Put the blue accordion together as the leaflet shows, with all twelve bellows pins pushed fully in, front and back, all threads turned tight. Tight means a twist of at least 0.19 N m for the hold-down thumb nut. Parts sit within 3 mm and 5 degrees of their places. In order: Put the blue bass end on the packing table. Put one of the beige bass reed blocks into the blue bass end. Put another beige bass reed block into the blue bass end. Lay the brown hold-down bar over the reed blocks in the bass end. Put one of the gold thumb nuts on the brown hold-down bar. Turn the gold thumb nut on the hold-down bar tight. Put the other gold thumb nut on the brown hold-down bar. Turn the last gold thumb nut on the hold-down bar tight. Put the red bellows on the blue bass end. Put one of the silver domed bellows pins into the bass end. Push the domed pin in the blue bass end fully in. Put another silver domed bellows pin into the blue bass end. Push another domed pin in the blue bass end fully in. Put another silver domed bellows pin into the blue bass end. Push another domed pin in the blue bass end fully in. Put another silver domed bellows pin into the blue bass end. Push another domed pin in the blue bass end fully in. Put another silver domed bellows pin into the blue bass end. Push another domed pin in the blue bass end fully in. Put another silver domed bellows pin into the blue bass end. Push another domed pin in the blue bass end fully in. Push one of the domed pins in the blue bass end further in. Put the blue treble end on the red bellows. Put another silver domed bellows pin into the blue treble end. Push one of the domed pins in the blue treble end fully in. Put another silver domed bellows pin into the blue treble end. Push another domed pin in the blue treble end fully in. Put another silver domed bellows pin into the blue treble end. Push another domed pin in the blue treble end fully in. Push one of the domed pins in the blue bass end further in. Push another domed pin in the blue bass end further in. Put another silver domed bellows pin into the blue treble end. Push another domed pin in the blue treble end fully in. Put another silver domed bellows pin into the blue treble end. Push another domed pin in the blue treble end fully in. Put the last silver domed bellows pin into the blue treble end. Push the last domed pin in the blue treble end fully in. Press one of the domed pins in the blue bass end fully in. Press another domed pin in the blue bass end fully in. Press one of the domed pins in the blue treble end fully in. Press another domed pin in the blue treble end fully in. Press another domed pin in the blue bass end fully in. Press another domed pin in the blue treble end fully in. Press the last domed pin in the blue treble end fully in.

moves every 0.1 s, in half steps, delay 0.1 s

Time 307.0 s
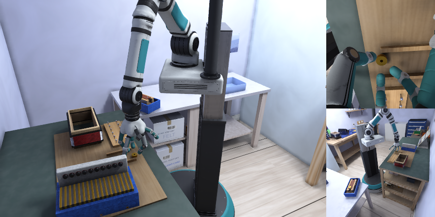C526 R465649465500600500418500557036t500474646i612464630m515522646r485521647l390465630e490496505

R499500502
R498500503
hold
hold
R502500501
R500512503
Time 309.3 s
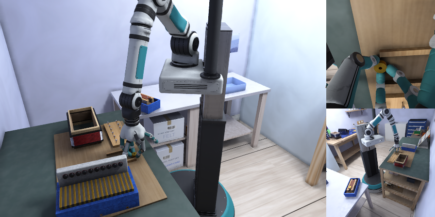C526 R465655466500600500418500557021t500483647i612464630m510514648r488517650l390465630e487500502

Rm493491495
Rt500506498m494492495
Rt500507497m495494496
hold
R502500501
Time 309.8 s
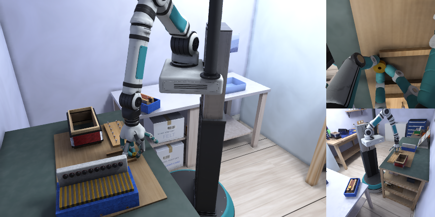C526 R465656466500600500418500557019t500483648i612464630m510513647r488516649l390465630e487500501

R502492501
R499480504
R488462516500494500500t500501499m500500499
R472448536500486500500t500501498m500499498r504495498
R451442566500478500500t500502497m501500499r504494498
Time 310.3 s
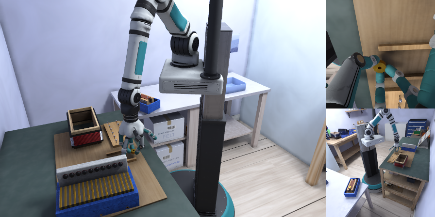C526 R463650468500600500416500554020t500482648i612464630m510514647r488515649l390465630e488497504

R435442589500470500500t500505496m500499498
R430446605500464500500t500507496m499498499
R433450612500462500500t500508497m497497499r503494498
R438454618502460501500
R445458623503458500500
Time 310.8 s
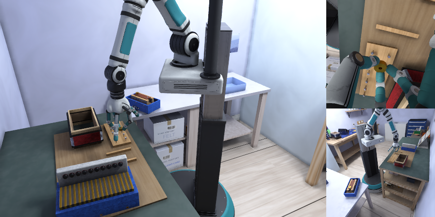C526 R444635496500600499403500523019t500484646i612464630m511514647r488515650l390465630e485484528

R450464626503456500500
R453468628502456501500
R458474632502456501500
R461478634502454501500
R465484635502454501500
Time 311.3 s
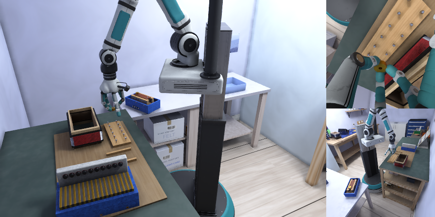C526 R434628527500600499401500487019t500484646i612464630m511515647r488515650l390465630e485479544

R469488637502454501500
R473492638504454501500
R476496640504454501500
R484502640502456501500
R488506641502456501500
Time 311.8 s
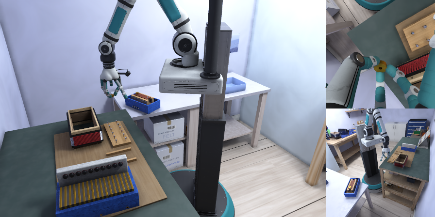C526 R426626567500600499417499444019t500484646i612464630m511515647r488515650l390465630e483479562

R492512642503456500500
R498516641503458500500
R504522640502460501500
R509526639502462501500
R516530639503462500500
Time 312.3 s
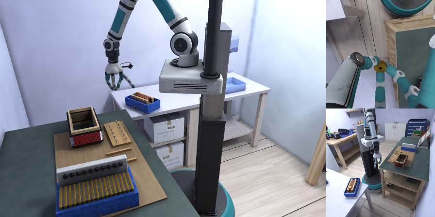C526 R426631604500600499444499417019t500484646i612464630m511515647r488515650l390465630e478484580

R521534635504462501500
R528538633503464502500
R535542630502466501500
R543548626503468500500
R550552624503468500500
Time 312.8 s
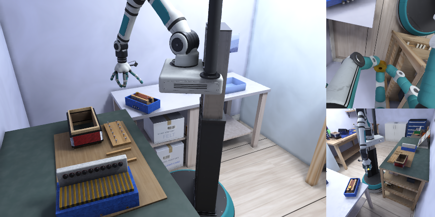C526 R434641638500600499473499404019t500484646i612464630m511515647r488515650l390465630e477495600

R556556618503468500500
R562558613502470501500
R568562605502472501500
R573566601503472500500
R577568592503472500500
